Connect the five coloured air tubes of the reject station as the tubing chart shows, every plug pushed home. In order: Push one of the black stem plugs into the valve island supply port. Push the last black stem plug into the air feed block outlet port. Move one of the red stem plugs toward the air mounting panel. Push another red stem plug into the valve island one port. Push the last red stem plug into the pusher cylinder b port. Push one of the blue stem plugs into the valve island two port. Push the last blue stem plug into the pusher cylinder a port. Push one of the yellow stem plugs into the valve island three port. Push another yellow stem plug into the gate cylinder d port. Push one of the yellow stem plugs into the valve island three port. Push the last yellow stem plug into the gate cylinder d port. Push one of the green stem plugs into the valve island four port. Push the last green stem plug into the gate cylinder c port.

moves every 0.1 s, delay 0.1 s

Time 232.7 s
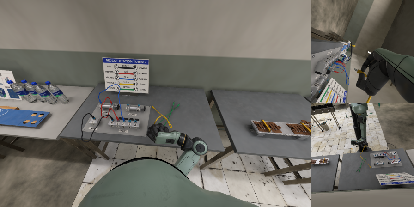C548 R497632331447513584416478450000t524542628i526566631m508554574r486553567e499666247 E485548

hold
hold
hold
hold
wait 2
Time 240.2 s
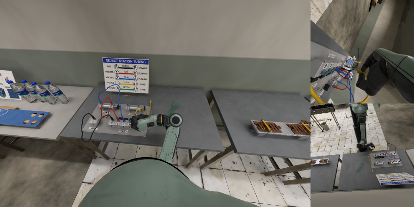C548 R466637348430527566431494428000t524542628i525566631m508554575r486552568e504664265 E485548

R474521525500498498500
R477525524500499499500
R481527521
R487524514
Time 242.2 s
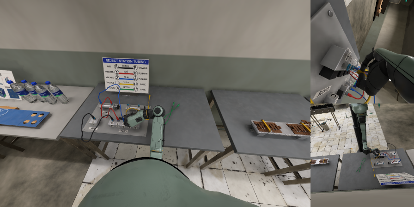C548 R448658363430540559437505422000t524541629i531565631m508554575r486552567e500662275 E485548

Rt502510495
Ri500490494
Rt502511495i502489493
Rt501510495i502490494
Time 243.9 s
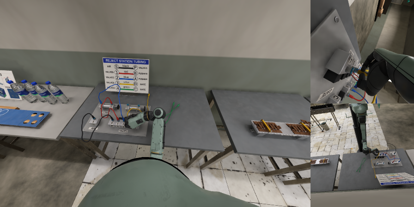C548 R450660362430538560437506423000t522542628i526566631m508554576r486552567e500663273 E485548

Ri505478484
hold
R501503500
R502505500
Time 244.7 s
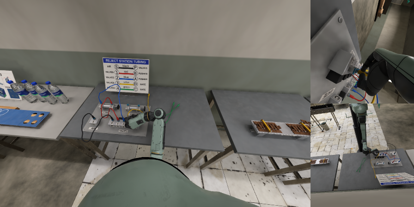C548 R450662362430538560437506423000t522542628i525566631m508554576r486552567e500663273 E485548

R501512500
R501511500
hold
hold
R500506500
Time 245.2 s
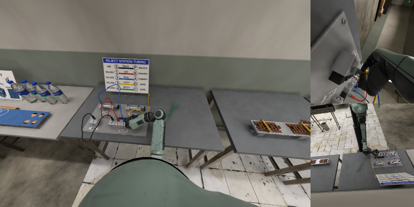C547 R450664363430537560437506423000t520543628i525567631m508554576r486552567e500663272 E485548

R500501500
R500498500
R501495500
R501495500
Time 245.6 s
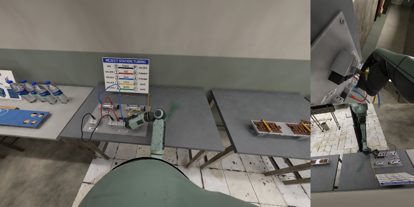C548 R450663362430539560437506423000t521542628i525566631m508554576r486552567e500663272 E485548

Rt503522487
hold
hold
R501501500t502513493i503487492
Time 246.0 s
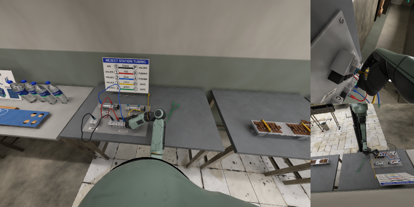C548 R450663362430538560437506423000t522542628i525566631m508554576r486552567e500663272 E485548

R501504499t500501499i500498499
R501503499t500499500i499500500
R502501499i499501500
R503498498t501499500
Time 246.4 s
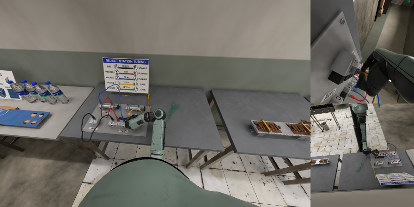C548 R450663362430538560437506423001t521541628i524567632m508554576r486552567e500663272 E485548

R504497496t501499500i500501499
R507494493t501496500i500504499
R511492491499500500500t500493501i499510499m500499506r500498505
R513487492494502498500t500492501i499510499m500499507r500498506
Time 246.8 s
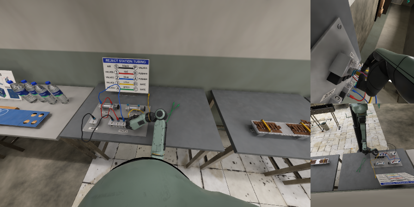C548 R453661360430538560437506423005t523538628i524570631m508554576r486552567e500663271 E485548

R514483494489506496500t500496500m500500507r500499506
R513483498483509494500t500499500m500500507r500499507
R511485500479512492500t500501499m500500506r500499506
R509486504478514492500t500501500m500499505r500498505
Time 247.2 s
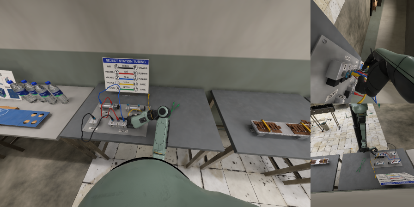C548 R459654358440555558429496430014t523533629i523579630m508553586r486550576e502662273 E485548

R508486507478515493500
R507486511480517494500
R506486514481519496500
R505486516481520497500
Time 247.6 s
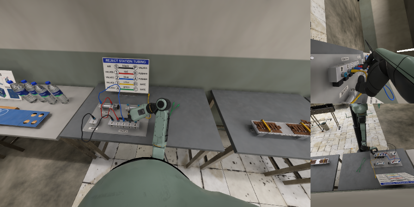C548 R464649361460578548413484453013t522534629i523579630m508552589r486548579e502659283 E485548

R505487518482521497500
R504488519483521497500
R504490519484521498500
R505492519484522498500
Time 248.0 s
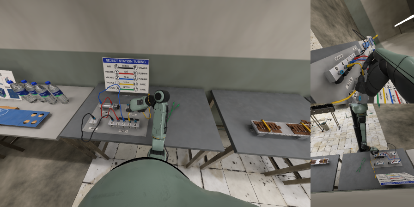C548 R467644368477591534403480489013t522534629i523579630m508552589r486548579e502655293 E485548

R505493519485522498500
R505495520486523498500
R506497520486523498500
R507498520487524498500
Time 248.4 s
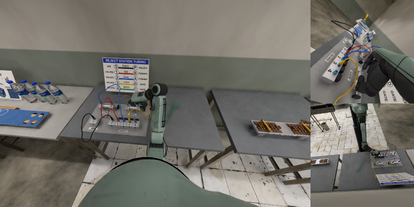C548 R470642376489598517405485527013t522534629i523579630m508552589r486548579e502650301 E485548

R508499520488524498500
R509501519488524498500
R509502519489525497500
R509503518490525497500
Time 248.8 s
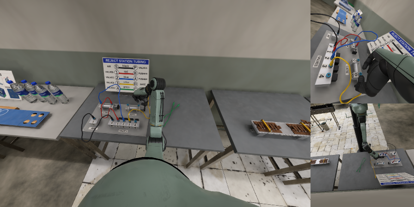C548 R474642384495600499422496562013t522534629i523579630m508552589r486548579e501646307 E485548

R510504516491525497500
R511505515492526497500
R511506514492526497500
R511506513493526497500
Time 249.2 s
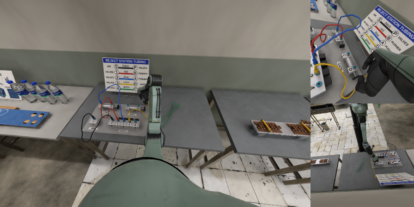C548 R478644391495599486452510587013t522534629i523579630m508552589r486548579e499642311 E485548

R510506512494526497500
R510507510495526497500
R509508508496527497500
R508508507497527498500
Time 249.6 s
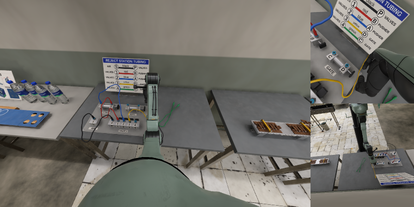C548 R483647396491597478492521597013t522534629i523579630m508552589r486548579e497640313 E485548

R507508506497527498500
R506509505498527497500
R505510504499527497500
R503511503500527498500
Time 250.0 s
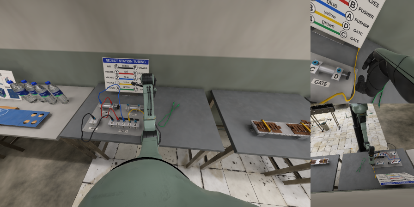C548 R486650399484597480533524591013t522534629i523579630m508552589r486548579e493640314 E485548

R502512502501527498500
R502513501501527497500
R500514501503526497500
R500513505506526497500
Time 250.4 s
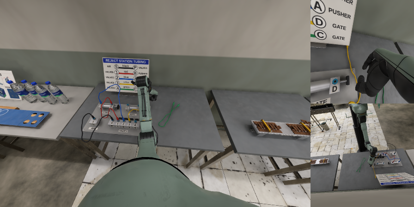C548 R487655400480597487565523573013t522534629i523579630m508552589r486548579e489641312 E485548

R499512509509525497500
R499513512511524497500
R498513512512522497500
R499508508508513498500
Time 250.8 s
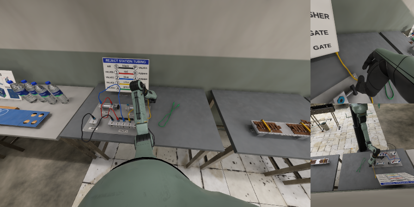C548 R487661406484598510591511541013t522534629i523579630m508552589r486548579e485643309 E485548

R500502503503504499500
R500499500
hold
R499501500501502500500
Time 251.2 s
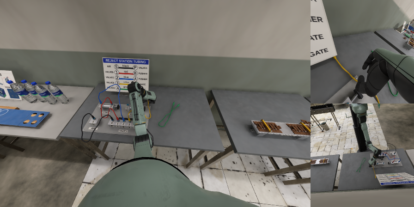C548 R486662407486598516594508534013t522534629i523579630m508552589r486548579e483644308 E485548

R498505504507510499500
R497510509513517499500
R496515512517520498500
R496517513517520498500
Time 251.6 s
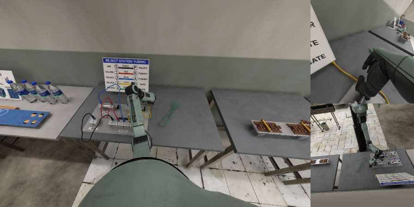C548 R486665411491594532598503517013t522534629i523579630m508552589r486548579e482644307 E485548

R497517512512514499500
R499515510507507499500
R500509506
hold
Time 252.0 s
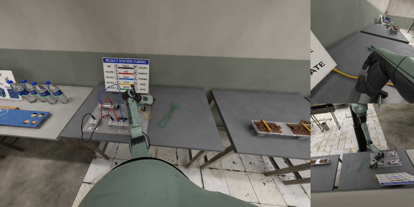C548 R485672416501588547600500499013t522534629i523579630m508552589r486548579e479645306 E485548

hold
hold
R500503509499500500500
R499508520498500500500
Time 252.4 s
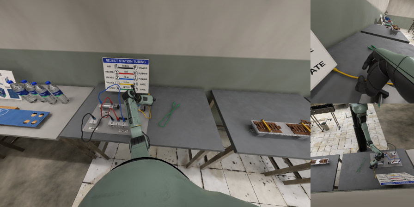C548 R485672417500588547600500499013t522534629i523579630m508552589r486548579e478644306 E485548

R498510525497500500500
R498512523496500500500
R498514520497500501500
R499516516498500501500
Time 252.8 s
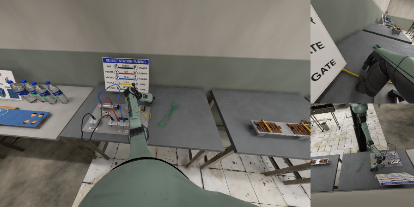C548 R485678427501591542600500499013t522534629i523579630m508552589r486548579e477636315 E485548

R500514509
R500510503
R500505501500499500500
R500501500
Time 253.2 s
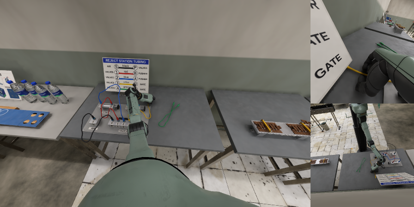C548 R484683430500591541600500499013t523534628i523579630m508552589r486548579e476631320 E485548

hold
Rt499500500
Rt499501500i500499500
R500501500t499504500i500496500
hold
Ri501495500
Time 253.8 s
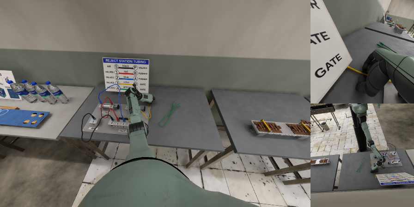C548 R484683431500591541600500500011t522535628i523578630m508552589r486548579e476631320 E485548

Rt500502500i501495500
hold
Rt500502500i500496500
Rt500502500i500496500
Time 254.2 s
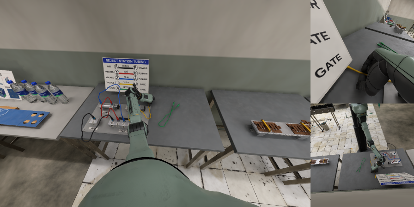C548 R484683430500591541600500500005t523538628i524572630m508552589r486548579e476631320 E485548

Ri500496500
Rt500503500i501495500
Rt499504501
Ri500495500
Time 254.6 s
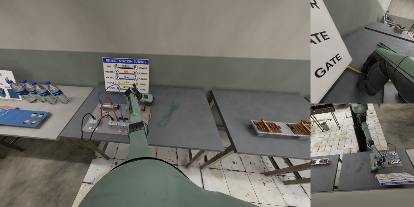C548 R484683430500591541600500500000t523541628i525567630m508552589r486548579e476631320 E485548

Rt499504501i500496500
Rt500504500i501495499
Rt500505500i501495499
Rt500505497i501495497
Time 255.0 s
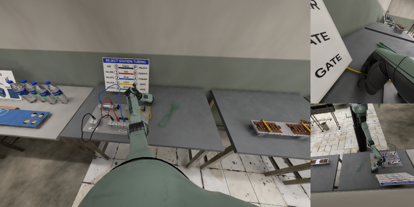C548 R484683431500591541600500500000t523544629i525564632m508552589r486548579e476631320 E485548

Rt502514492i503486491m500500497r500501497
Rt503523486i505479484m500500496r500500496
Rt503525485i505477484
Rt503524485m500500496r500500497
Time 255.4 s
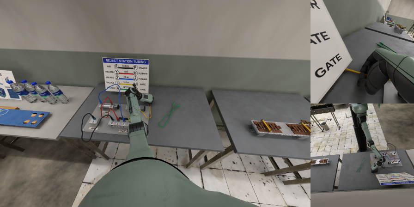C548 R484683430500591541600500500000t523545629i525562630m508552587r486549577e476631320 E485548

Ri505478483m500500496r500500497
Rt504525484i505477482m500500496r500501497
Rm500500496r500501497
R500501499m500500496r500501497
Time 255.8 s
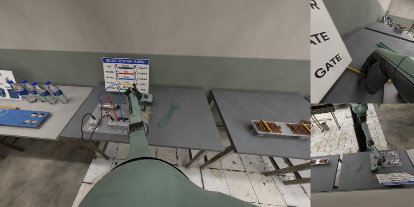C548 R484683431500591541600500500000t522545629i525563631m508552582r486549573e476631320 E485548

R502497493500501500500m500500496r500501497
R505493484500503500500m500501497r500501497
R510490476500504500500
R515491470500504500500m500502499r500501498
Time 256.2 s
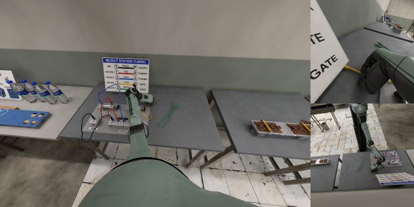C548 R486682427501591541600500498000t522545629i525563631m508553577r486550569e477634317 E485548

R519494468500504500500m500501499r500501499
R521497468500505500500
R523501470499505499500
R524504473499504499500
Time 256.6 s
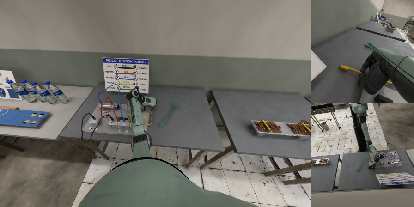C548 R493679413503591541600501491000t522545629i525563631m508554576r486551567e481645306 E485548

R520505480500504500500
R514505487500503500500
R507503494t504523486i505478484
Rt503519489i504482487m500500499r500501499
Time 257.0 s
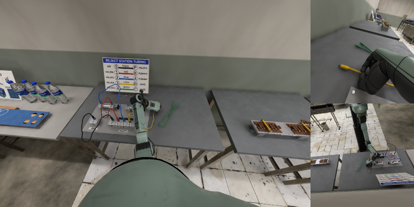C548 R502681404505591541599501486000t522545629i525563631m508554576r486552567e485650299 E485548

Rt502515491i503485490m500501498r500501498
Rt502512493i503488492
Rm499500500r500500499
Rt502510495i502491494m500499503r500499502
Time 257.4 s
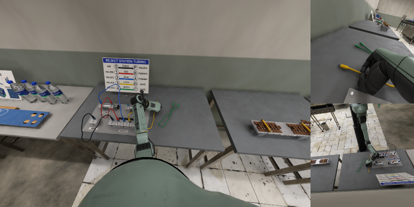C548 R503681403505591540599500486000t522545629i525563632m508555574r486552566e486651299 E485548

Rt501501498i500502497m500497508r500498506
Rt501493500i499512499m500498508r500497511
Rt500490500i498514499m500499511r500498507
Rt500490501i499512500r500499507
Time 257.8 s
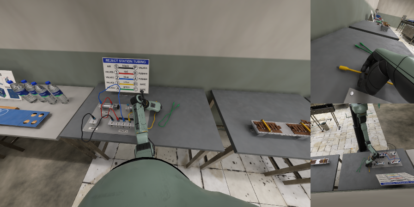C548 R502681403506591540599500486000t522544628i525567630m508552581r486550572e486651299 E485548

Rt499495500i499505500m500500506r500499505
Rt500499500i500501500
hold
hold
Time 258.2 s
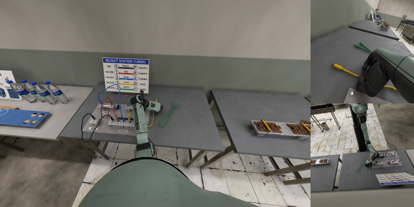C548 R502681403506591540599500486012t522535628i523578630m508552589r486548580e486651299 E485548

R500499500
hold
R500498500
R500495500
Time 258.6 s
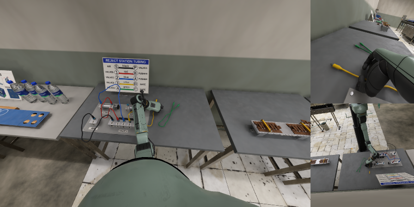C548 R502681403506591540599500486011t522535628i523578630m508552589r486548580e486651299 E485548

R500492500
R501491503500501500500
R501492507500503500500
R501493509500504500500
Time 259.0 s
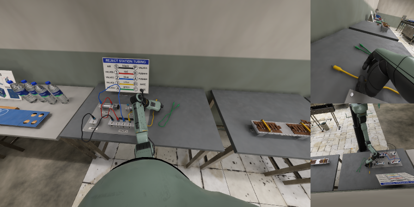C548 R503678404506591541599500485011t522535628i523578630m508552589r486548580e485650300 E485548

R501493509499504500500
R501495506
R500497503
hold
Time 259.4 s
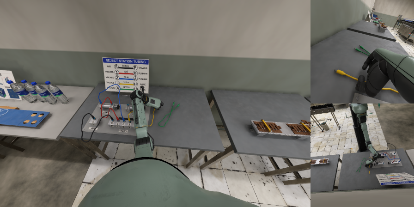C548 R503675407508592539598500480011t522535628i523578630m508552589r486548580e485646305 E485548

hold
R501501510
R501502520
R501502524501501499500
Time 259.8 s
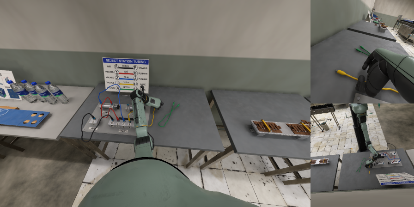C548 R503675409508592539598500480011t522535628i523578630m508552589r486548580e484645307 E485548

R501502525
R501503524
R501505523
R501511520
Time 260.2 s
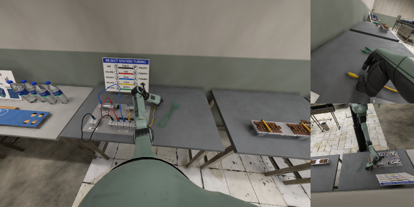C548 R504676420509591540598499479011t522535628i523578630m508552589r486548580e484637316 E485548

R500516515500501500500
R500514508
R499509502
R500505499
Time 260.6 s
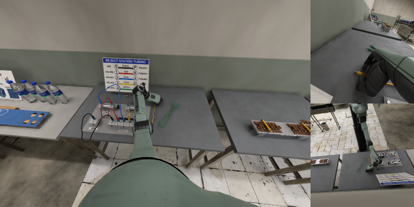C548 R504682427510591539598499478011t522535628i523578630m508552589r486548580e483630322 E485548

R500502499
hold
hold
Rt500503500i500497500
Rt500505500i501495500
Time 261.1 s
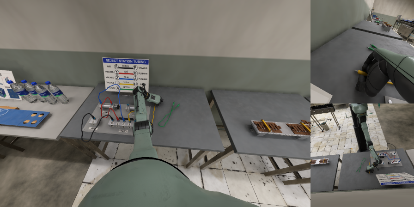C548 R504683427509591540598499478011t522535628i523578630m508552589r486548580e483630322 E485548

hold
Ri501495500
Ri500495500
hold
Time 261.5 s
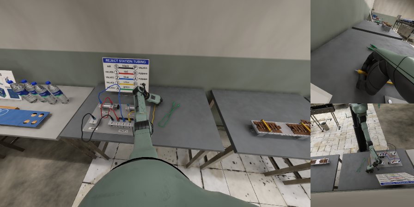C548 R504683427509591540598499478003t523540628i524572630m508552589r486548580e483630322 E485548

Rt499501500i500495500
Rt500503500i501495500
Rt500502499i501497499r500500499
Rt501512494i502490493m500500497r500500497
